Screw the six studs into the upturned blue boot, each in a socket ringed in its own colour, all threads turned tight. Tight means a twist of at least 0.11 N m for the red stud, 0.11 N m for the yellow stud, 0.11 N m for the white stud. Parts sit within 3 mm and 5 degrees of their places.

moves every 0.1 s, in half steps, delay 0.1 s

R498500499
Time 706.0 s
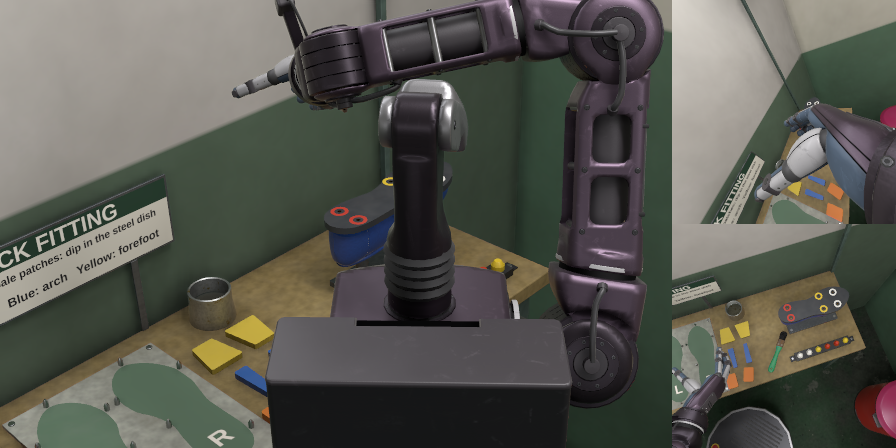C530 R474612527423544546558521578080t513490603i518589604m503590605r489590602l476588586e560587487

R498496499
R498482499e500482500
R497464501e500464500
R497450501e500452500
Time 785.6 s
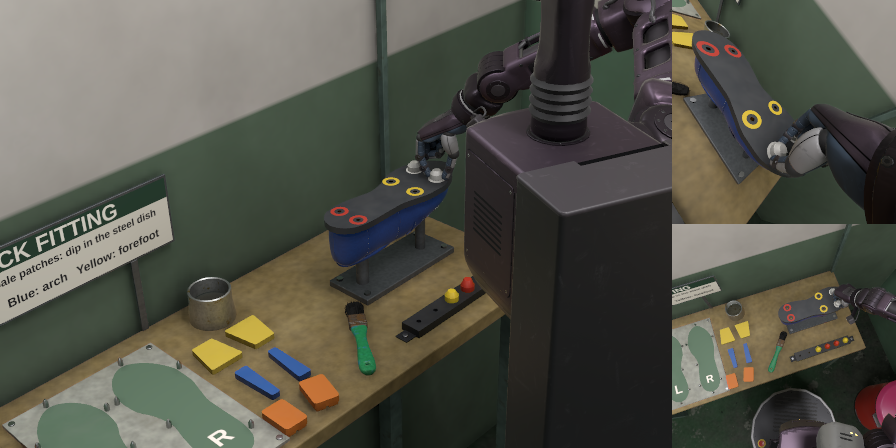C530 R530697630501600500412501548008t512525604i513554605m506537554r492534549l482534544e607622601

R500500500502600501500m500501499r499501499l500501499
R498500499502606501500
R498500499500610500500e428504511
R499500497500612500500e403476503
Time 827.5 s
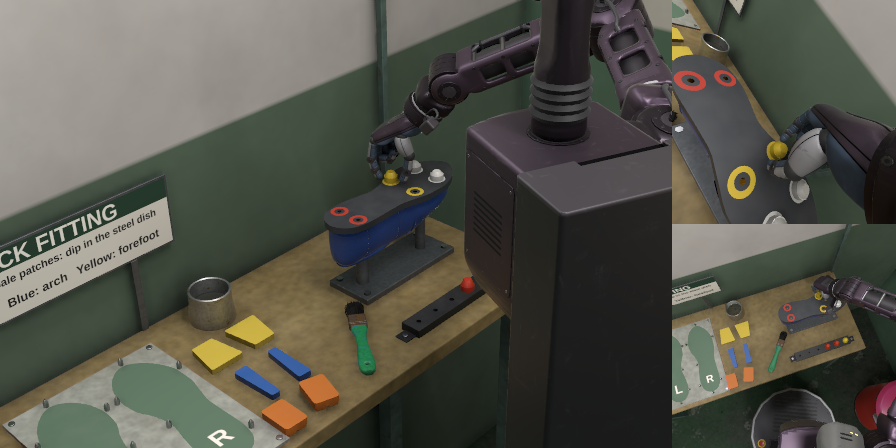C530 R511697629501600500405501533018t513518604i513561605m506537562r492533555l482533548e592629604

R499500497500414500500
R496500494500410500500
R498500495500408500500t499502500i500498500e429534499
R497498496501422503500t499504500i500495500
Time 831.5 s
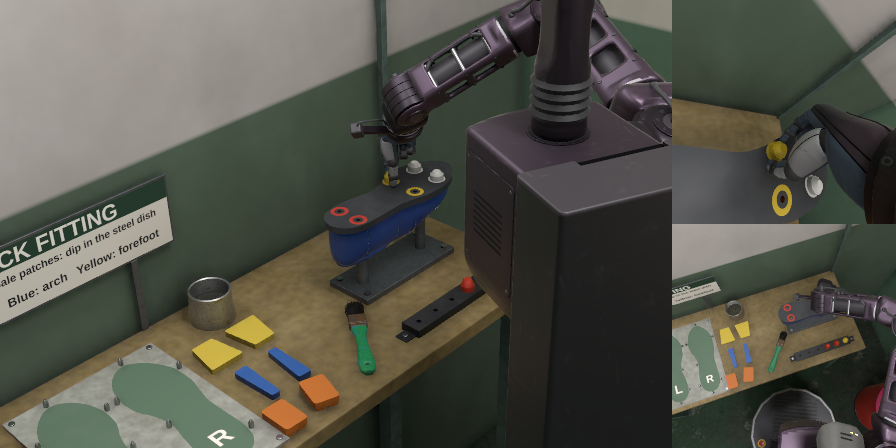C530 R511697629501600500478500598018t513518604i513560605m506537557r492534551l482534546e576620601

R499498497499396502500m500499503r500500501l500499502
R499500497497406501500r500500501e544518506
R497498501499416502500r500500501l500500501e535530506
R496498500502424501500m500500501e536558509
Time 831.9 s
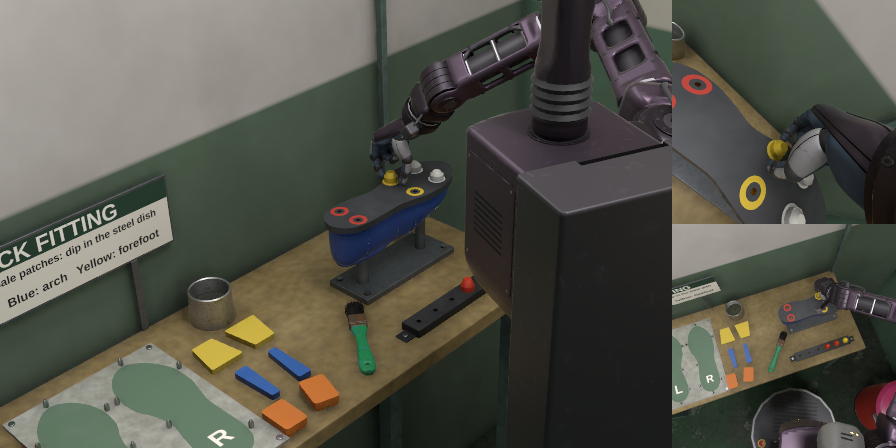C530 R512697629501600500419501559018t513518604i513561605m505536561r492534554l482533549e589623603

R498498499502426501500r500500501
R501500498500422500500
R501500498500414500500
R499500497500410500500
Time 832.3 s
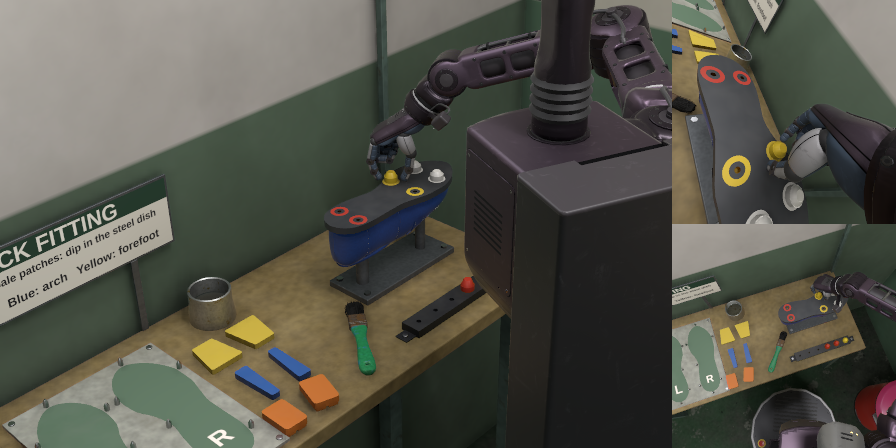C530 R511697629501600500400501504018t513518604i513561605m505536562r492534556l482533550e593639605

R497500496500408500500
R498498495500416500500t500509500i500491500e427520495
R498498495502438501500t500503500i500497500
R499498497502468501500t501508499i501492499m500500498r500500498l500500499
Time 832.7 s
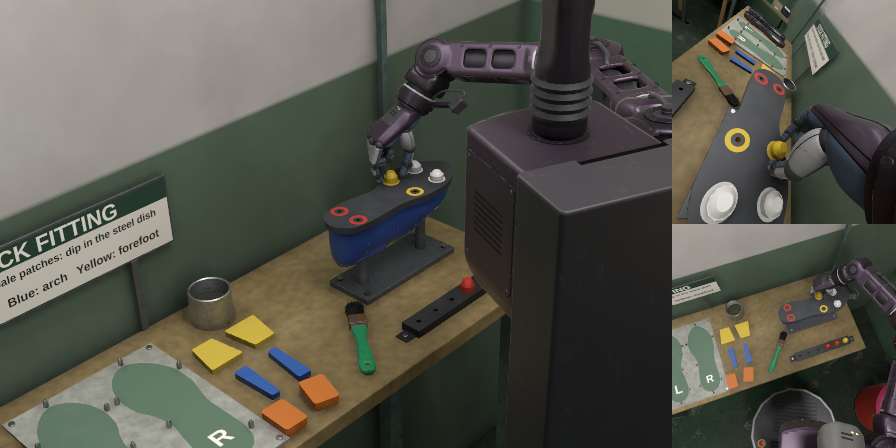C530 R511697629500600499412500453015t513520604i513559605m505536562r492534556l482533550e583645604

R499500497500500500500t501511498i502489497m500500497l501500498
R501500498501534498500i501490497r500500497
R501500498501564498500t500511497i501490497m500500497l501500498e561476508
R501500498503582499500r500500498l500500498
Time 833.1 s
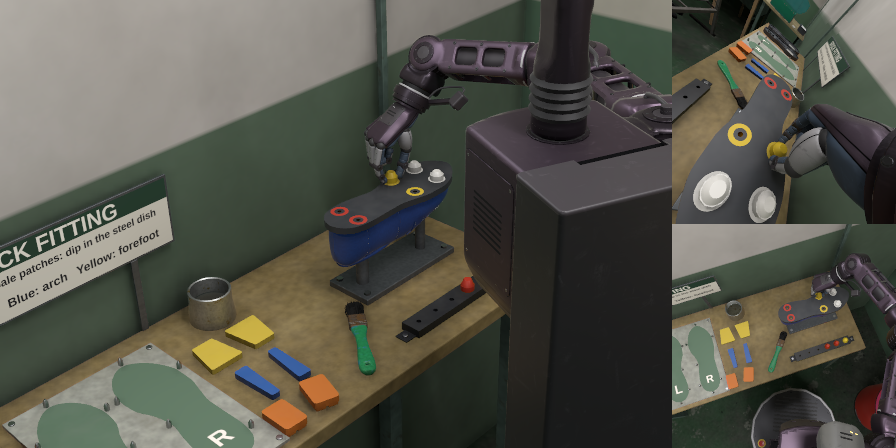C530 R511697629500600500414500448008t513524604i514555605m505536560r492534553l483533548e582645604

R500498500502590501500t501510497i501489497m500500497r500500498l500500498
R498498499502588501500r500500498l500500498
R498500499499582502500e507424495
R499500497499574502500m500500498r500500498l500501498
